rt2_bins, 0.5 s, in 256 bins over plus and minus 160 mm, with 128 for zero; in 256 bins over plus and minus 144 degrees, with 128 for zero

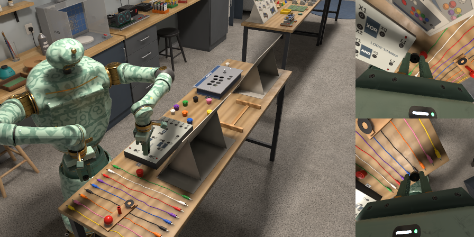R 538 -154 117, 0 0 -100, -8 -100 -1, 25. L 561 127 115, 0 -1 -100, 66 -75 0, 23. Base. Camera 1557 -405 1035, -67 48 -56, 61 79 -5

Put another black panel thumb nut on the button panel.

0 128 128 128 128 128 128 255 128 128 128 128 128 128 255 116 163 129
